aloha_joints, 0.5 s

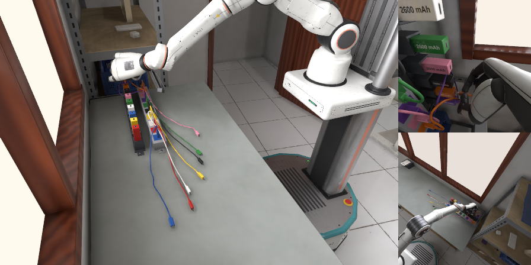R joints 11 55 73 83 -38 -108, 861 -317 124, 6 -82 -57, 100 1 9, 0, tips 24 54 154, 28 77 157, 9 64 89, -15 61 79, -31 59 72. Torso joints 566. Base. Camera 882 820 651, -25 -76 -61, -95 31 0
[0.184, 0.965, 1.274, 1.446, -0.659, -1.885, 0.00, 0.024, 0.054, 0.154, 0.028, 0.077, 0.157, 0.009, 0.064, 0.089, -0.015, 0.061, 0.079, -0.031, 0.059, 0.072, 0.566, 0.000, 0.000, 0.000]

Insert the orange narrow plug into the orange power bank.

[0.193, 0.962, 1.324, 1.281, -0.677, -1.681, 0.00, 0.027, 0.073, 0.145, 0.030, 0.059, 0.145, 0.009, 0.064, 0.089, -0.015, 0.062, 0.079, -0.030, 0.059, 0.073, 0.566, 0.000, 0.000, 0.000]
